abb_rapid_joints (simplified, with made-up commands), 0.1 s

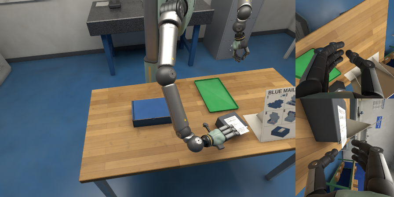R joints 16 62 -60 41 35 68 81, 514 -556 94, 73 65 -23, 17 16 97, 35, tips 0 -27 145, 23 25 147, 0 26 147, -23 26 147. L joints 96 20 -110 110 -71 -22 -2, 523 56 180, 35 0 -94, 94 -3 35, 3, tips 0 11 145, 23 -10 147, 0 -10 147, -23 -10 147. Torso joints 829. Base. Camera 308 -1134 869, -28 63 -72, 93 37 -4
T_ROB_R: MoveAbsJ [15.6,62.0,-60.0,41.1,35.1,67.8,80.5], v10, fine, tool0;
T_ROB_R: g_MoveTo 34.6;
T_ROB_R: Set_thumb [0.0,-26.6,144.9];
T_ROB_R: Set_index [23.0,25.4,146.8];
T_ROB_R: Set_middle [0.0,25.7,146.9];
T_ROB_R: Set_ring [-23.0,25.7,146.6];
T_ROB_L: MoveAbsJ [95.8,19.7,-109.9,110.3,-70.9,-21.8,-2.3], v10, fine, tool0;
T_ROB_L: g_MoveTo 3.4;
T_ROB_L: Set_thumb [0.0,11.3,144.5];
T_ROB_L: Set_index [23.0,-10.1,146.6];
T_ROB_L: Set_middle [0.0,-9.8,146.6];
T_ROB_L: Set_ring [-23.0,-10.3,146.7];
Set_torso [829.3];
Set_base [0.0,0.0,0.0];

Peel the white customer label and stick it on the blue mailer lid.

T_ROB_R: MoveAbsJ [17.6,56.8,-58.6,35.0,33.0,70.5,78.5], v300, fine, tool0;
T_ROB_R: g_MoveTo 35.1;
T_ROB_R: Set_thumb [0.0,-26.8,145.6];
T_ROB_R: Set_index [23.0,25.3,146.8];
T_ROB_R: Set_middle [0.0,26.0,147.0];
T_ROB_R: Set_ring [-23.0,25.0,147.1];
T_ROB_L: Set_thumb [0.0,11.0,144.8];
T_ROB_L: Set_index [23.0,-10.2,146.5];
T_ROB_L: Set_middle [0.0,-9.7,146.7];
T_ROB_L: Set_ring [-23.0,-10.4,146.7];
Set_base [-0.2,-0.1,0.0];
